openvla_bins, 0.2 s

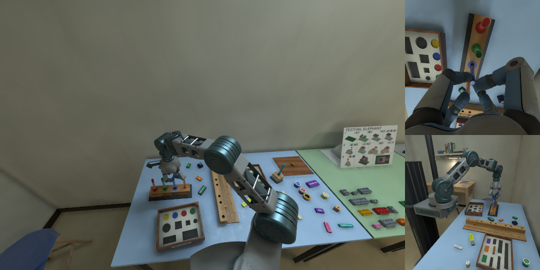R -167 239 761, 0 79 61, 47 -54 70, 9, tips 0 -14 157, 21 0 124, 0 14 158, -21 0 125. Base. Camera 1570, 0 -79 -61

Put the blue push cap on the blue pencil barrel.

128 129 129 128 128 128 0 128 128 128 128 128 128 128 128 128 128 128 128 128 128 128
